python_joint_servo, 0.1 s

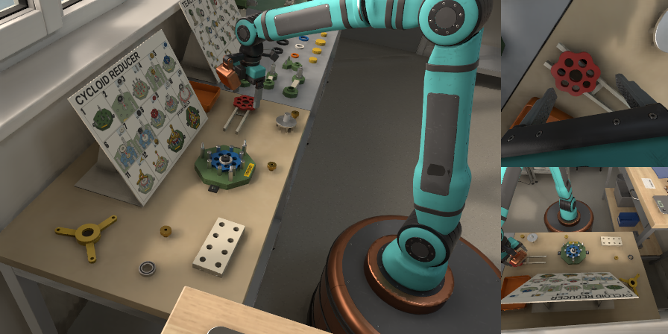R joints 26 12 105 0 64 -77, 674 -293 781, 0 1 -100, -78 62 1, 100. Camera 461 851 1465, 11 -76 -64, -97 -23 10
arm.servo_j([0.448, 0.207, 1.826, 0.007, 1.109, -1.348])
arm.gripper.move(0.100)

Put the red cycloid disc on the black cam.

arm.servo_j([0.465, 0.224, 1.819, -0.001, 1.096, -1.363])
